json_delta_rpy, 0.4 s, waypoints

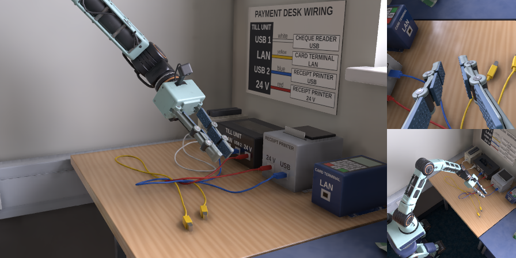R 646 -118 115, 29 -72 -63, -92 -39 2, 27. Camera 245 -866 372, 40 88 -24, 91 -42 0

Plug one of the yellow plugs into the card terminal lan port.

{"arm": {"position": {"x": -41.4, "y": -24.5, "z": -14.7}, "rotation": {"roll": -2.5, "pitch": -1.2, "yaw": -26.0}}}
